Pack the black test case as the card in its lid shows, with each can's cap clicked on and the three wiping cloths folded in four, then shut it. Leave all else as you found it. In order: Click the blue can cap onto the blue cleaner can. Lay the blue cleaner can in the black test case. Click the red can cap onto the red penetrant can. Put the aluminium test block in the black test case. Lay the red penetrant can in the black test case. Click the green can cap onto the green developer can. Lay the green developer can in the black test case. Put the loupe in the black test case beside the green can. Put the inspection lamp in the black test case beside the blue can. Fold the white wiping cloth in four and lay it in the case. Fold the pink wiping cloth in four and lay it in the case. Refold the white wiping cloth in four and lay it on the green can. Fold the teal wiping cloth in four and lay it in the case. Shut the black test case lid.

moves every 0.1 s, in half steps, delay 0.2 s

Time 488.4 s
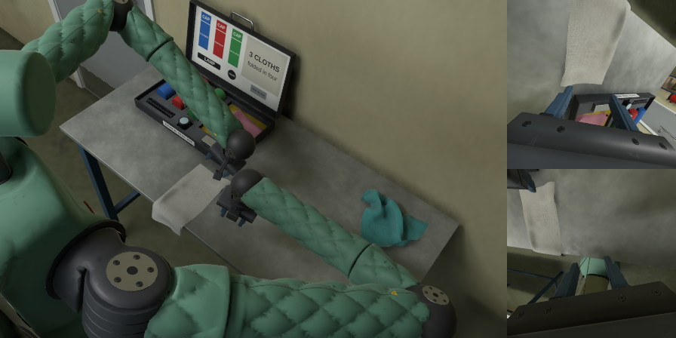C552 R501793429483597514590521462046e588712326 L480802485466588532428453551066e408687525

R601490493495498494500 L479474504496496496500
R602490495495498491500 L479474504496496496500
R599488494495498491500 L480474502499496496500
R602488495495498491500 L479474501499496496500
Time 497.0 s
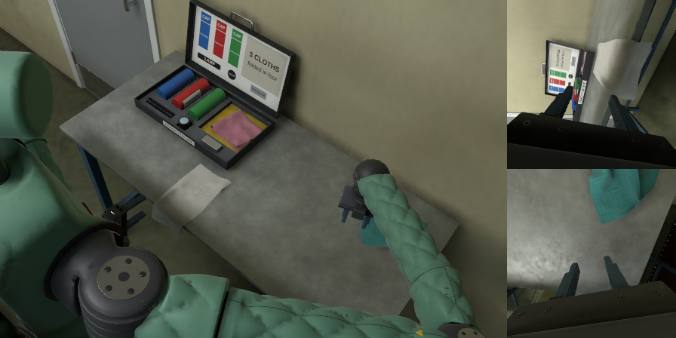C552 R582787425500600500595500467046e590694303 L427812450562520576487598484066e319758501

L512542489506500495500e505538470
L515546486507500493500e502544465
L516548485509500495500e511542468
L515550486509500495500e523538475
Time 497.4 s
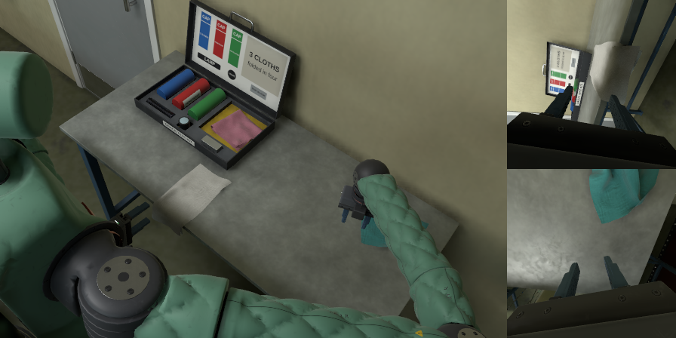C552 R582787425500600500595500467046e590694303 L430821448563514577491599489066e319766494

L513544488506500495500e529532484
L510538488506500495500e524526485
L507528490504500496500e522520488
L504518496503500497500
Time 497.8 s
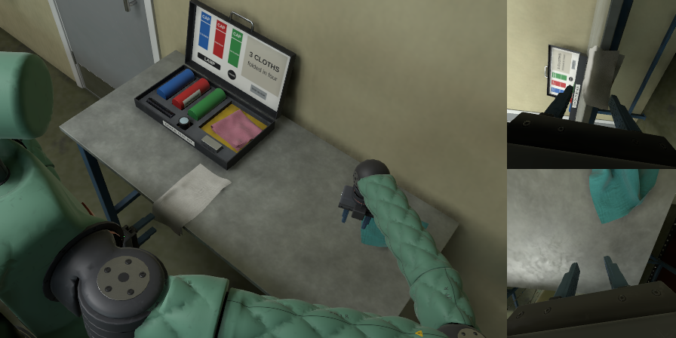C552 R582787425500600500595500467046e590694304 L433831445563507577495600494066e324774489

L502510496
L499502499
hold
hold
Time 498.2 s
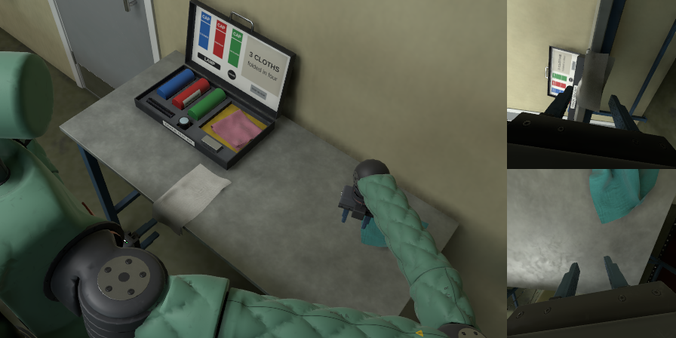C552 R582787425500600500595500467046e590694304 L434833445563505577497600496066e326776487

L501500504501500499511
L505500506
L510502510503500497500
L515504513504500496500
L518504519506500495500
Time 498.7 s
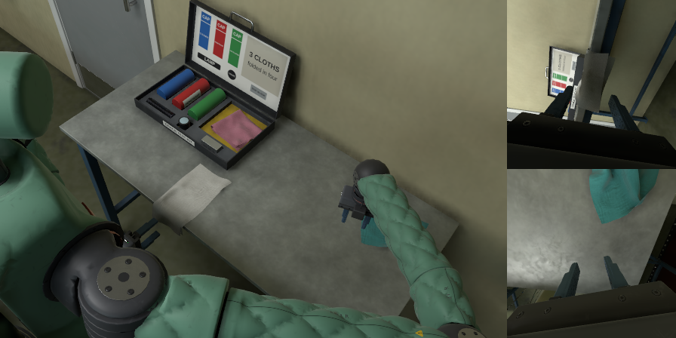C552 R582787425500600500595500467046e590694304 L435834446563504578497600497077e327776487

L521502522
L520500525e518494513
L520498525e518492516
L519498526
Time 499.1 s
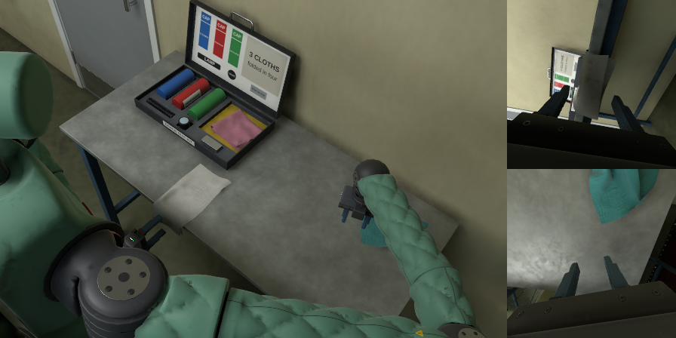C552 R582787425500600500595500467046e590694304 L440835450563500578500600500077e329776488

L519498526
L516498523
L512498519
L510498513
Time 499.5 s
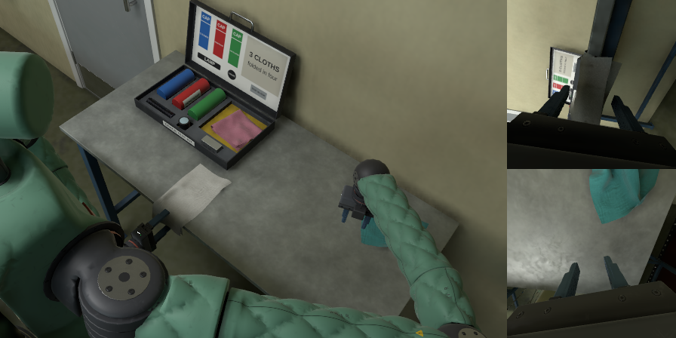C552 R582787425500600500595500467046e590694304 L444835455563500578500600500077e331775490

L507498510
L503498506
hold
hold
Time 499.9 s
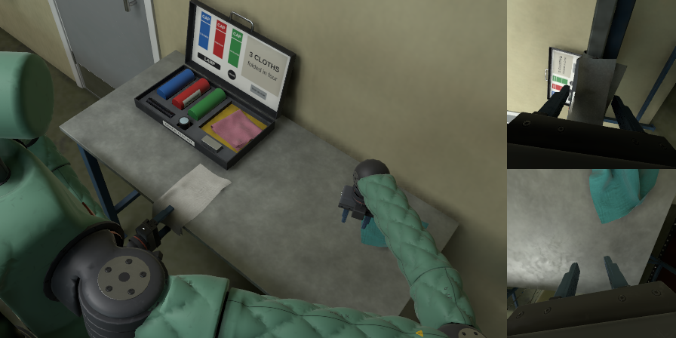C552 R582787425500600500595500467046e590694303 L447835458563501578500600500077e332774491

hold
L496496498
L497492497501500499500
L497488497
L497486497e507494507
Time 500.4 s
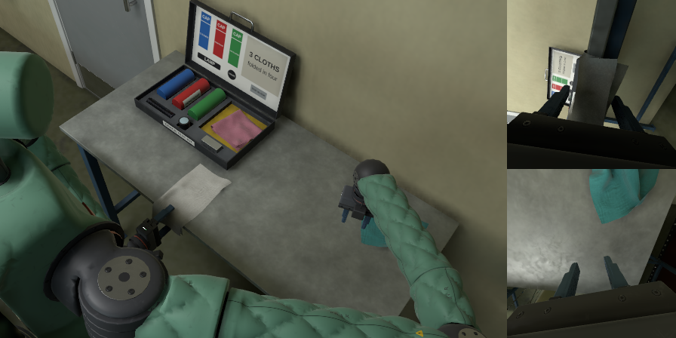C552 R582787425500600500595500467046e590694303 L447834458563500578500600500077e332774491

L493486496
L490488490
L488490487
L486492485
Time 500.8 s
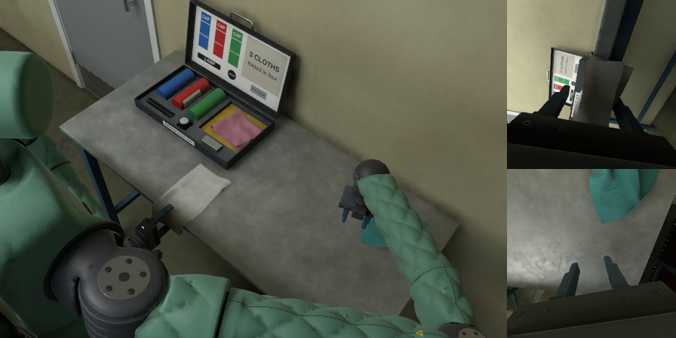C552 R582787425500600500595500467046e590694304 L446832457563500578500600500077e331774492

L486492485
L486492485
L488490487
L488488487
